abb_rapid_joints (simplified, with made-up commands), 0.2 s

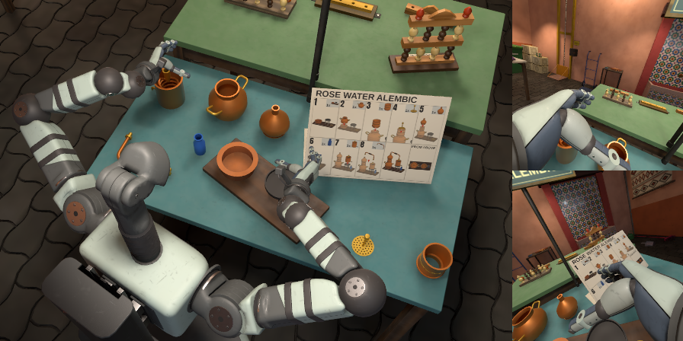R joints 143 52 51 138 35 38 42, 502 -108 286, 48 79 -38, 84 -54 -3, 81, tips 13 -10 103, 18 89 104, 3 90 105, -11 90 102. L joints 135 69 77 120 69 31 30, 555 310 356, 75 -45 -48, -54 -84 -7, 81, tips 13 23 96, 18 -98 99, 3 -99 100, -11 -99 97. Torso joints 593. Base. Camera -186 -435 1427, 44 29 -85, 57 -82 1
T_ROB_R: MoveAbsJ [142.6,52.2,51.1,138.1,34.8,38.3,42.1], v10, fine, tool0;
T_ROB_R: g_MoveTo 80.6;
T_ROB_R: Set_thumb [12.5,-10.3,103.3];
T_ROB_R: Set_index [17.8,89.0,104.3];
T_ROB_R: Set_middle [3.3,89.6,105.3];
T_ROB_R: Set_ring [-10.6,89.9,102.2];
T_ROB_L: MoveAbsJ [135.1,69.1,77.1,120.2,68.6,30.6,30.4], v10, fine, tool0;
T_ROB_L: g_MoveTo 80.6;
T_ROB_L: Set_thumb [12.6,23.5,96.1];
T_ROB_L: Set_index [17.6,-98.3,98.7];
T_ROB_L: Set_middle [3.3,-98.8,100.0];
T_ROB_L: Set_ring [-10.6,-99.2,97.0];
Set_torso [593.4];
Set_base [0.0,0.0,0.0];

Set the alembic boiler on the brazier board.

T_ROB_R: MoveAbsJ [142.6,52.3,51.1,138.1,34.7,38.3,42.0], v10, fine, tool0;
T_ROB_L: MoveAbsJ [130.4,61.8,73.0,114.6,67.6,33.2,30.1], v300, fine, tool0;
T_ROB_L: Set_thumb [12.6,19.5,98.1];
T_ROB_L: Set_index [17.6,-97.3,99.5];
T_ROB_L: Set_middle [3.3,-98.3,100.5];
T_ROB_L: Set_ring [-10.6,-98.5,97.2];
